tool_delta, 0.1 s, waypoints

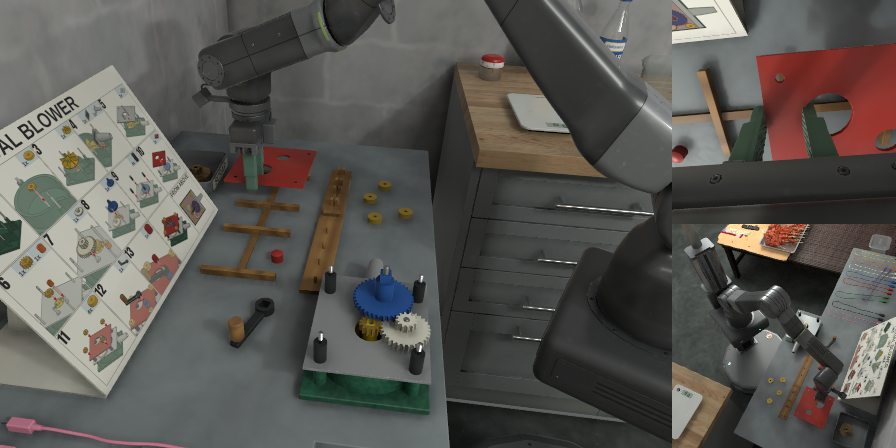R -135 449 821, 0 100 0, 13 0 99, 31. Base. Camera 514, 2 55 83, 100 -3 0

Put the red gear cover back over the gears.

R488480424501501500469 B501500500
